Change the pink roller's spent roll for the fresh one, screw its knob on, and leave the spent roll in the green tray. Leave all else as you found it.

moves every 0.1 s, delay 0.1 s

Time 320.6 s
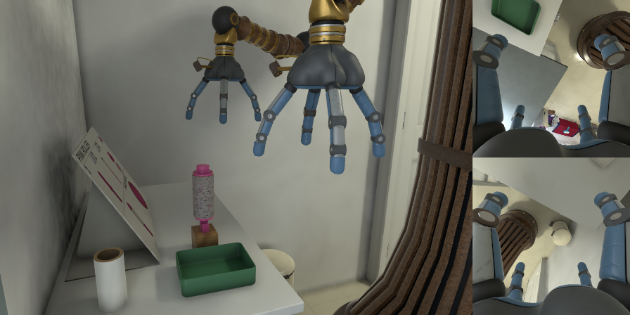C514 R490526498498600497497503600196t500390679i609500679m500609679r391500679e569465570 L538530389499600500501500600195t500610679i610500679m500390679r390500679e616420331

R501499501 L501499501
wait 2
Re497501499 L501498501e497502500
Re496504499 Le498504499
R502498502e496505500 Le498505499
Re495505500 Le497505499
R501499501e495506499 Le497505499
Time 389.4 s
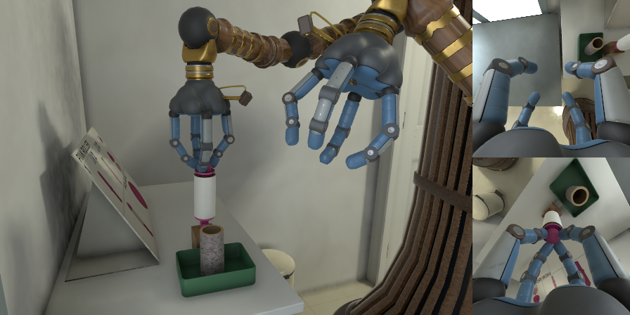C514 R480544420500600501403500477021t500477679i526506679m503517676r488504673e545475502 L533524366458588476419476554078t500549679i548500679m500451678r451500679e637533366

R503500498499548500500t502518490r502500499
R502500498499548501500t502518490m503496498
R502500498500548501500t502518490
R502500498500548500500t502518490m502495498
R502500498499541500500t502518490
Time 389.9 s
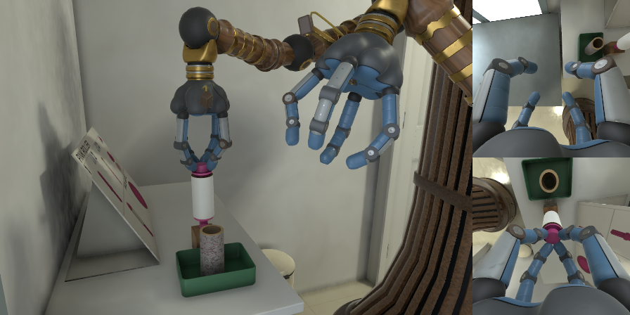C514 R481544420500600500421500562021t500477678i526506679m503517676r488504673e547477501 L533524366458588476419476554078t500549679i548500679m500451678r451500679e637533366

R501500499499523501500t502518490e500498497
Rt502518490
Rt502518490
Rt502518490
R501499501500500500500t502518490
Rt502517490
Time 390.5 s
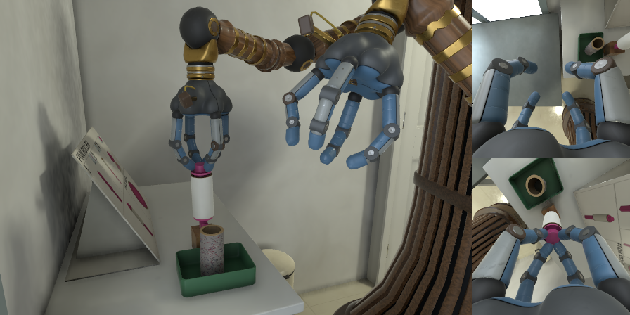C514 R481544420500600500442500581021t500477678i526506679m502517676r488504673e547478501 L533524366458588476419476554078t500549679i548500679m500451678r451500679e637533366

Rt502518490
Rt502518490
Rt501513494i482489491m501497499r501500500
Rt500504499i495496498m500499500
R500500499499502500500t500499500i501500500m500501500r499500500
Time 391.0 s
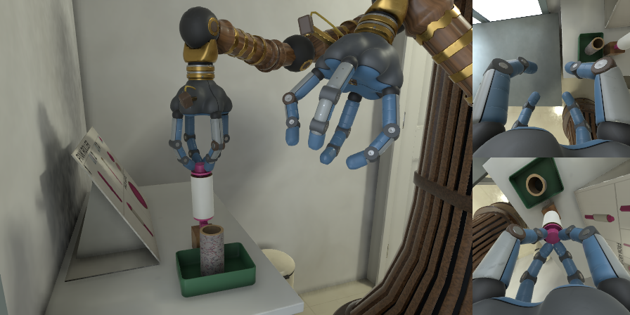C514 R481544420500600501441500581021t500477679i526507679m502517677r488504673e547478501 L533524366458588476419476554078t500549679i548500679m500451678r451500679e637533366

Rm500501500r499500500
R500500499t500498499i502498500m501502500r498500500
Rt500498499i503499500m502502500r498500500
Rt500495500i505498500m501508500r492498501
Ri503496500m500511500r488496503
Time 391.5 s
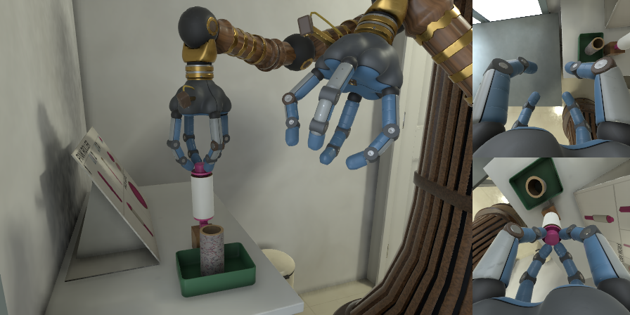C514 R480544419500600500442500581028t500473678i529506679m501521677r484505674e547477500 L533524366458588476419476554078t500549679i548500679m500451678r451500679e637533366

Ri501495500m499510501r485495505
Ri500496500m499505501r489496504
Rm499501501r495498502
Ri500499500m499500501r500500501
Ri500499500
hold
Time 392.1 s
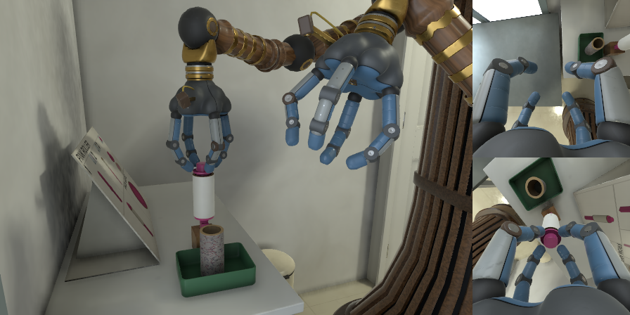C514 R480544419500600500443500582042t500470679i531501679m500531678r469500679e547478500 L533524366458588476419476554078t500549679i548500679m500451678r451500679e637533366

hold
R502498502500497501500i499500500
R502498502500494501500
R502497503500490500500
R502496503499483500500
R502496502499470500500
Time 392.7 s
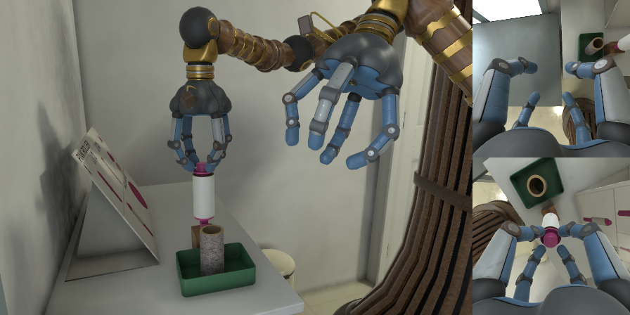C514 R480544420500600500435500576042t500470679i530500679m500531679r470500679e547478501 L533524366458588476419476554078t500549679i548500679m500451678r451500679e637533366

R502498502500459500500
R502499501500454500500
R502499501500453500500
R501498502500453500500e498489495
R501499502500453500500
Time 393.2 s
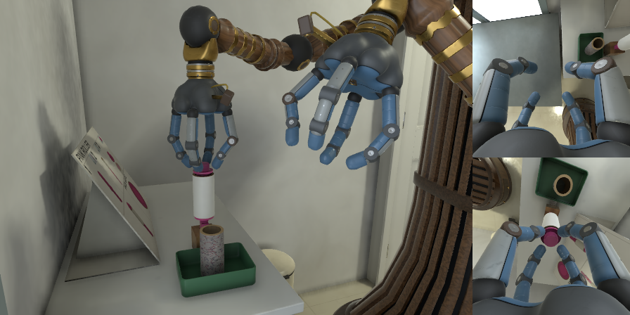C514 R481543420500600500401500511042t500470679i530500679m500531679r470500679e546477503 L533524366458588476419476554078t500549679i548500679m500451678r451500679e637533366

R501499502500453500500
R502499502500453500500
R502498502500453500500e498490494
R502498502500452500500
R501498501500452500500e499488495
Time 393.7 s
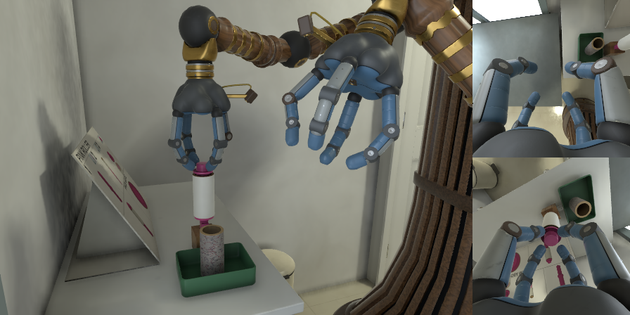C514 R481543420500600500430500428042t500470679i530500679m500531679r470500679e544474503 L533524366458588476419476554078t500549679i548500679m500451678r451500679e637533366

R502499501500453500500
R502498502500453500500
R502498502500453500500
R501499502500453500500
R501499502500453500500
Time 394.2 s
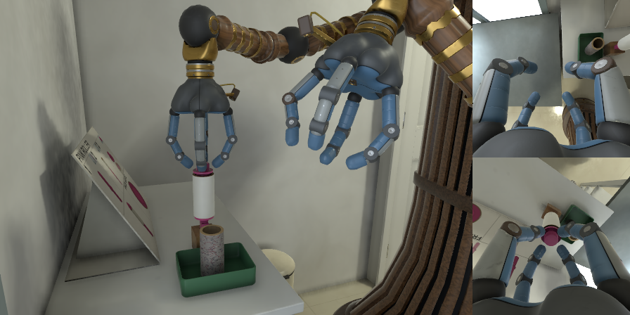C514 R481543420500600500514500401042t500470679i530500679m500531679r470500679e543471504 L533524366458588476419476554078t500549679i548500679m500451678r451500679e637533366

R502499501500453500500e501492495
R502499501500453500500
R502498502500453500500
R502498502500453500500
R502498502499453500500
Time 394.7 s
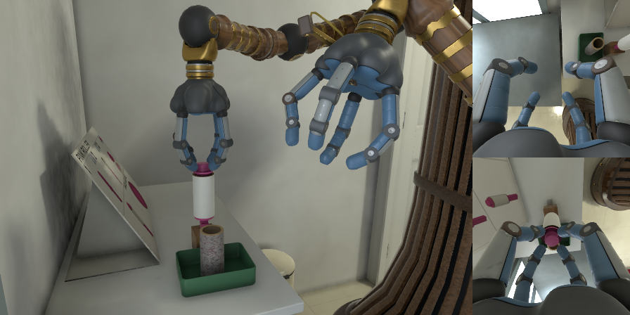C514 R481543420500600501587500451042t500470679i530500679m500531679r470500679e543469504 L533524366458588476419476554078t500549679i548500679m500451678r451500679e637533366

R502499501499453500500
R502500502500453500500e500492494
R502500502500453500500
R501499501500453500500e500488496
R502501502500453500500
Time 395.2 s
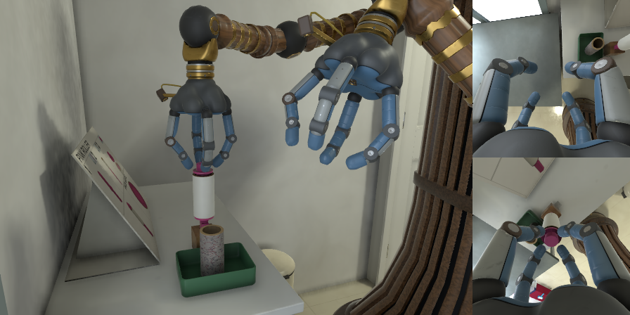C514 R481543420500600500592500538042t500470679i530500679m500531679r470500679e542467505 L533524366458588476419476554078t500549679i548500679m500451678r451500679e637533366

R500498502499466500500e501493496
R502499502499485500500
hold
hold
Rt500501500
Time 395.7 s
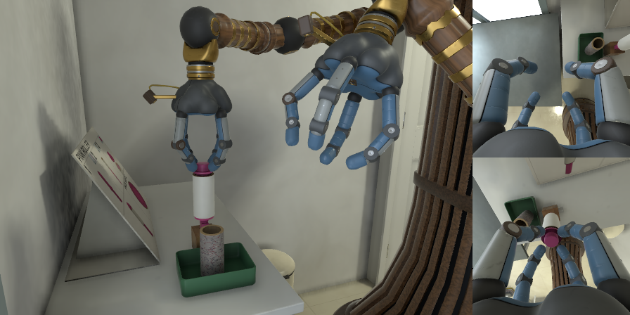C514 R481544420500600500562500578042t500470679i530500679m500531679r470500679e540465506 L533524366458588476419476554078t500549679i548500679m500451678r451500679e637533366

Rt500505500i495500500m500494500r505500500
Rm500490500
Rt500505500i495500500m500495500r505500500
Rt500505500i495500500m500495500r505500500
Rt500505500i495500500m500497500r505500500
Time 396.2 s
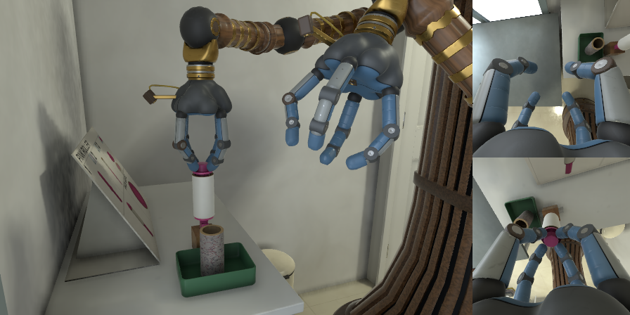C514 R481544420500600500563500578029t500475679i525500679m500524679r475500679e540465506 L533524366458588476419476554078t500549679i548500679m500451678r451500679e637533366

Rt500503499i496500498m500494498r505500498
Rt500507496i489500494m500486493r512500494
Rt500512492i482500489m500479488r518500489
R501499502500511500500
R501498502500529500500t500513493i482500490m500479489r518500490
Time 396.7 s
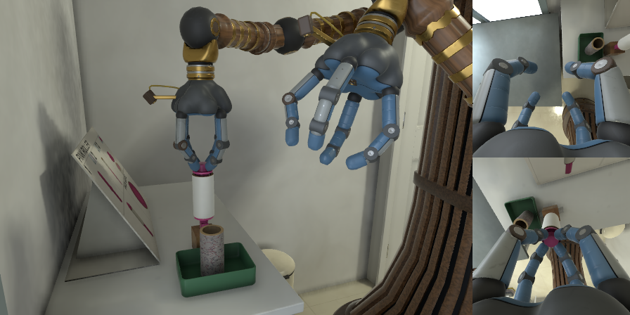C514 R481544420500600500565500576023t500478678i522500678m500521678r479500678e540465506 L533524366458588476419476554078t500549679i548500679m500451678r451500679e637533366

R502498502500540500500t500513493i482500490m500479488r518500490
R502498501500543500500
R502499501500532500500e504498492
R502499502500514500500
hold
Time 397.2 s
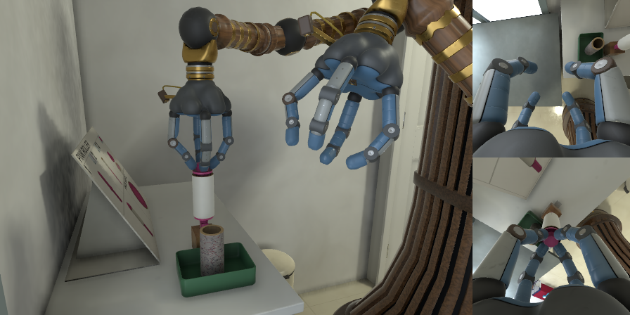C514 R481544420500600500597500523023t500478678i522500678m500521678r479500678e541466505 L533524366458588476419476554078t500549679i548500679m500451678r451500679e637533366

R502498502
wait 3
R502498502
hold
hold
R502498502500498500500t500510495i487500493m500485492r513500493
R502498502500494500500t500503499i496500498m500496498r504500498
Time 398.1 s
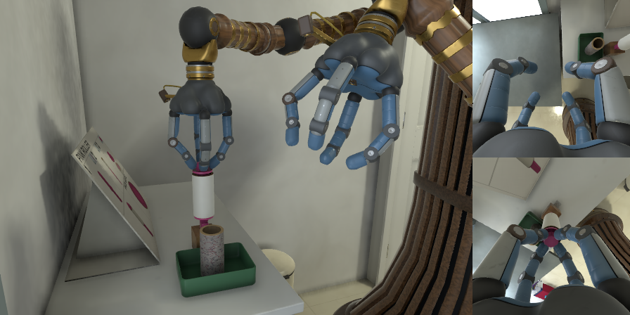C514 R481544420500600500597500523023t500478678i522500678m500521678r479500678e541465506 L533524366458588476419476554078t500549679i548500679m500451678r451500679e637533366

R501497501500489501500t500499500i501500500m500501500r499500500
R501497501500484501500t500499500i501500500m500501500r499500500
R502498502500476500500t500498500i502500500m500501500r499500500
R502499502500470500500t500498499i502500499m500502499r498500499
R501499502500476500500t500495500i505500500m501506500r495500500
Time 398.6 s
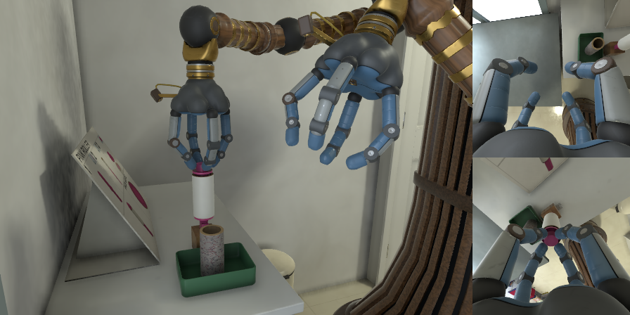C514 R481543420500600500585500553028t500476679i524500678m499523679r477499678e541465506 L533524366458588476419476554078t500549679i548500679m500451678r451500679e637533366

R501499502500486500500
R502499501500490500500i504500501r496501501
R502500501500490500500i502500501m500502500r497501501
R502500502499490500500t500499500
R503499501499491500500m500501500e499488496
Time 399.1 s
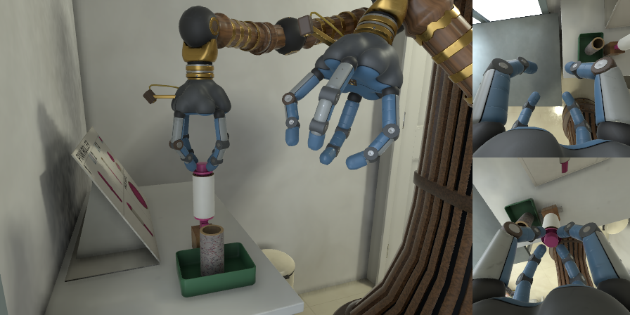C514 R480544420500600500567500574038t500471679i529500678m500529679r471500679e541465505 L533524366458588476419476554078t500549679i548500679m500451678r451500679e637533366

R502498501500493500500e499475493
R500497503500496500500
Re502493494
R501498502
hold
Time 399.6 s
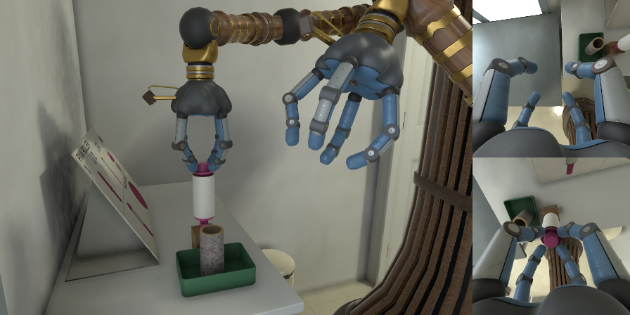C514 R480544420500600500560500580040t500470679i529500679m500529679r471500679e539458506 L533524366458588476419476554078t500549679i548500679m500451678r451500679e637533366

Rt500502500i498500500m500498500r502500500
Rt500504500i495500500m500495500r505500500
Rt500504500
Rt500504500i495500500m500495500r505500500
Rt500504500i495500500m500495500r505500500
Rt500504500
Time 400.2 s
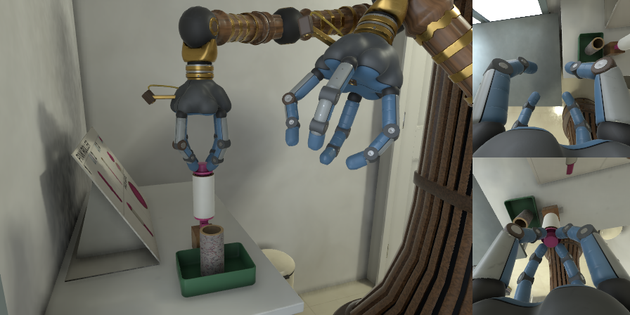C514 R480544420500600500560500580031t500475679i525500679m500525679r475500679e540458506 L533524366458588476419476554078t500549679i548500679m500451678r451500679e637533366

Rt500502499i495500498m500495498r505500498
Rt500507496i488500493m500488493r512500493
R502499502500502501500t500512493i481500488m500480488r520500488
R502499502500518501500t500513493i480500488m500480488r520500488
R501498502500536500500m500481489
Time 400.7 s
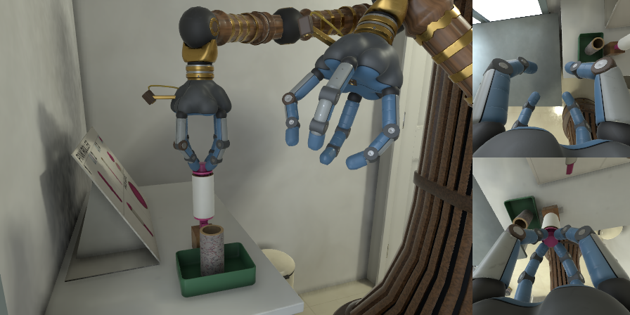C514 R481544420500600500561500579023t500478678i521500678m500521678r478500678e539458506 L533524366458588476419476554078t500549679i548500679m500451678r451500679e637533366

R502498501500545500500
R502498501500544500500e504500491
R502498501500529500500
R501498502
hold
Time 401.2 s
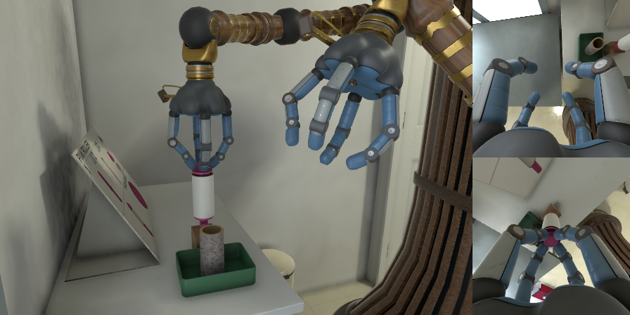C514 R480544420500600500598500522023t500478678i521500678m500521678r479500678e540458505 L533524366458588476419476554078t500549679i548500679m500451678r451500679e637533366

hold
R502498502500498500500t500510495i485500492m500485492r516500492
R502498502500494500500t500504498i494500497m500494497r506500497
R502497501500489500500t500499500i501500500m500501500r499500500
R503497501500484500500t500499500i501500500m500501500r499500500
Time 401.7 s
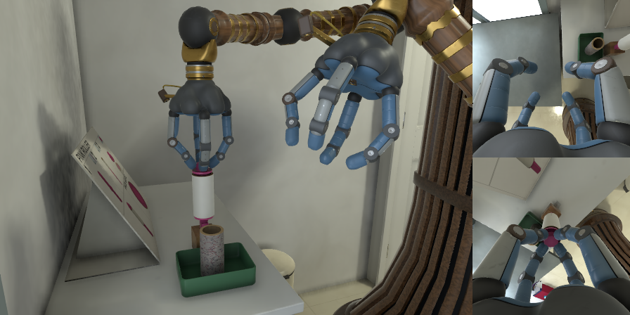C514 R480544420500600501597500525024t500478678i521500678m500521678r478500678e540458505 L533524366458588476419476554078t500549679i548500679m500451678r451500679e637533366

R503498501499476500500t500498500i501500500m500501500r499500500
R502499501499468500500t500498499i502500499m500502499r498500499
R501500502500465501500t500495500i505500500m500505500r495500500e503500494
R501500502500468501500i506500500m500506500r494501500
R501500502500480500500m500505501
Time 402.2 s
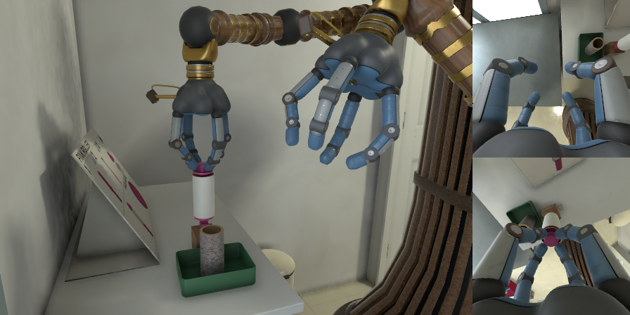C514 R481544420500600500573500568031t500474678i525500678m500525678r475499678e540458506 L533524366458588476419476554078t500549679i548500679m500451678r451500679e637533366

R502500502t500498501
Ri501500501
hold
Rt500502500i498500500m500498500r502500500
Rt500505500i495500500m500496500r504500500
Rt500505500i495500500
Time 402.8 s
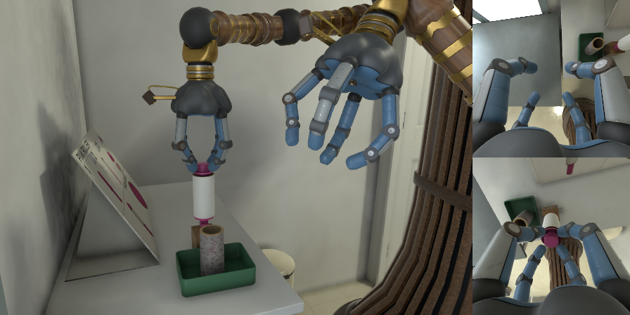C514 R481544420500600500560500580039t500471679i529500679m500529679r471500678e540458506 L533524366458588476419476554078t500549679i548500679m500451678r451500679e637533366

Rt500505500i495500500m500495500r504500500
Rt500505500i495500500m500496500r504500500
Rm500496500r504500500
Rt500501499i499500499m500499499r501500499
Rt500506496i491500495m500491495r508500496
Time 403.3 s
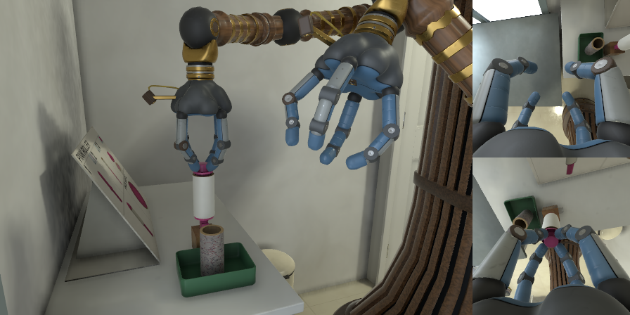C514 R481544420500600500560500580026t500478679i523500679m500524679r476500679e540458506 L533524366458588476419476554078t500549679i548500679m500451678r451500679e637533366

R502499501500503500500t500511494i484500491m500483491r515500492
R502498501500520500500t500514492i480500488m500479488r519500489
R502498501500537500500e504499493
R502498502500545501500i481500489r518500490
R502498502500543501500
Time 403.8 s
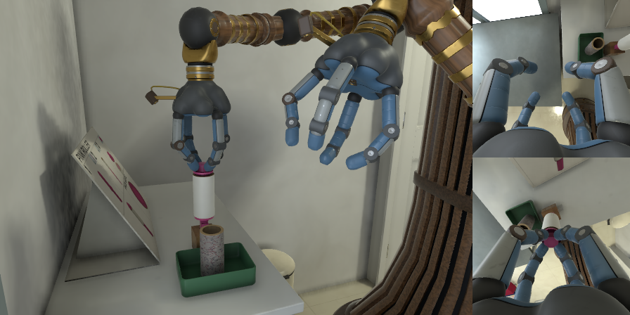C514 R481544420500600500581500559023t500479678i521500677m500522678r478500677e540458505 L533524366458588476419476554078t500549679i548500679m500451678r451500679e637533366

R502498502500527500500
hold
hold
hold
R501498502499498500500t500507496i490500495m500490495r509500495
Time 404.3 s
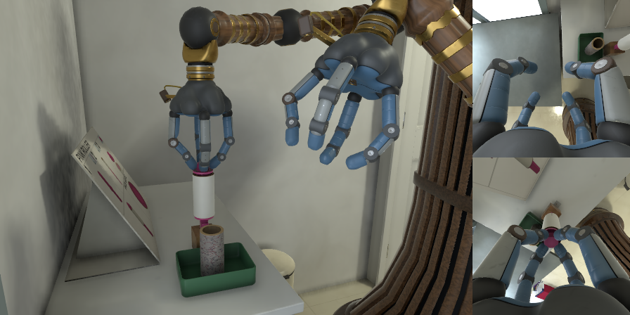C514 R481544420500600501598500521023t500479678i521500677m500522678r478500677e540459505 L533524366458588476419476554078t500549679i548500679m500451678r451500679e637533366

R501498502499495500500t500499500i499500500m500499500r501500500
R502497502500489500500i501500500m500501500r499500500
R502496501500483500500t500499500i502500500m500502500r499500500
R502497501500476500500t500499499i502500499m500502499r498500499e504497494
R502499502500469500500t500498499i502500499m500502499r498500499
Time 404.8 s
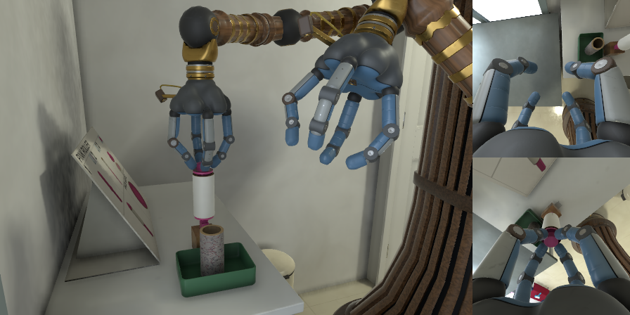C514 R481543420500600500593500537027t500477678i523500678m499524678r476500678e540459506 L533524366458588476419476554078t500549679i548500679m500451678r451500679e637533366

R502500502500465500500t500495500i505500500m500505500r495500500
R502501502500467500500t500495501i505500501r496500501
R501500502500480501500t500496501m500503501
Ri503500501r498500501
Rm501501501
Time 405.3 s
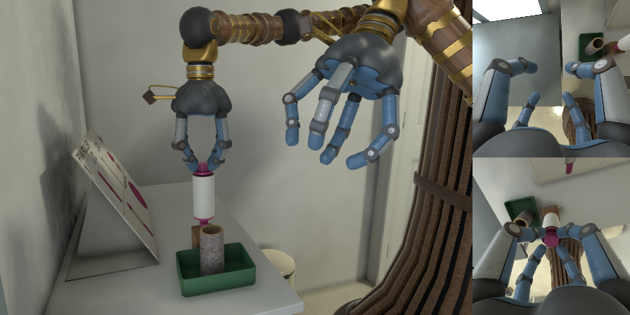C514 R481544420500600500560500580037t500472678i528500678m499529678r472500678e540458506 L533524366458588476419476554078t500549679i548500679m500451678r451500679e637533366

hold
Rt500502500i498500500m500498500r501500500
Rt500504500i496500500m500495500r504500500
Ri495500500
Rt500504500i495500500m500495500r504500500
Rt500504500i495500500m500495500r504500500
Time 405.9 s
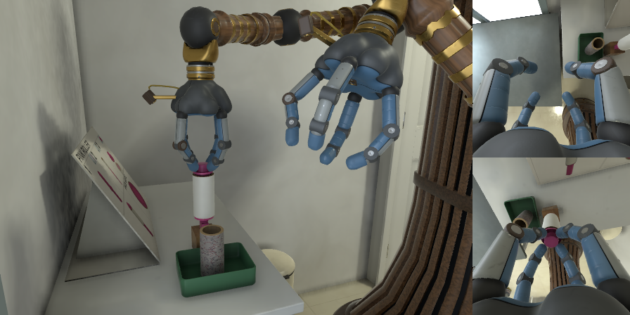C514 R480544420499600500560500580031t500475678i526500679m500525679r474500678e540458506 L533524366458588476419476554078t500549679i548500679m500451678r451500679e637533366

Rt500504500i496500500r504500500
Rt500499500i499500499m500499499r501500500
R502499501t500505497i492500495m500491495r507500496
Rt500511494i484500491m500483490r515500491
Rt500514492i480500488m500479488r520500488
R502498502499503500500i481500490r518500490
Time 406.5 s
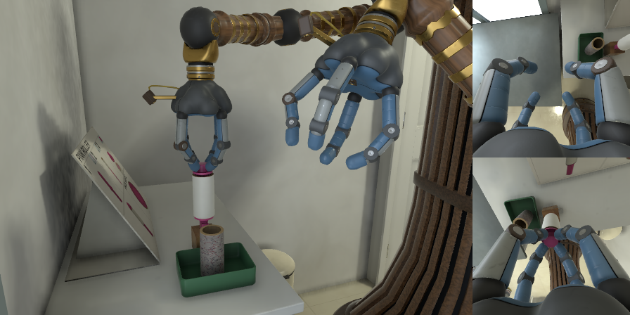C514 R481544420499600500560500580024t500478678i521500678m500521678r478500678e540459506 L533524366458588476419476554078t500549679i548500679m500451678r451500679e637533366

R502498502499520500500e502498494
R502498502500538500500
R502498501500545500500
R502499501500543500500
R502499502500526500500
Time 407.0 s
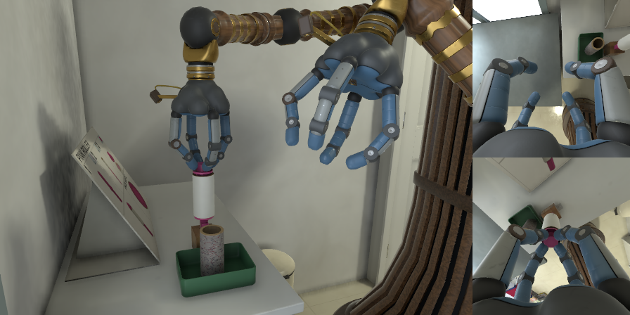C514 R481544420500600500590500543023t500479677i521500677m500521678r478500677e540458506 L533524366458588476419476554078t500549679i548500679m500451678r451500679e637533366

R502498502500509500500
hold
hold
R501498501499497500500t500509495i486500493m500485492r514500493
R501498501499494500500t500503499i495500498m500495498r505500498e502497494
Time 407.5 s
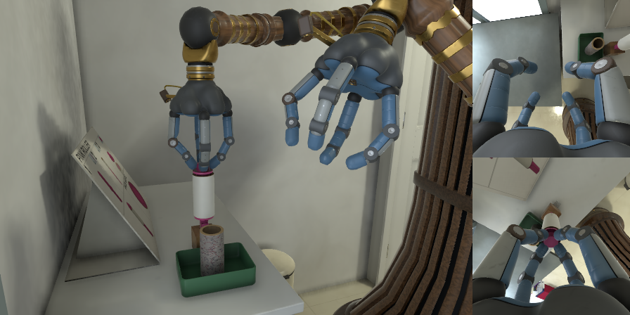C514 R481544420500600501598500521023t500479677i521500677m500521678r478500677e540459505 L533524366458588476419476554078t500549679i548500679m500451678r451500679e637533366

R502497502500489500500t500499500i501500500m500501500r499500500
R502496502500484500500t500499500i501500500m500501500
R502498502500476500500t500498499i502500499m500502499r499500499
R502499502500468500500t500498499i502500499m500502499r498500499
R502500502500465500500t500496500i504499500m501503500r496501500
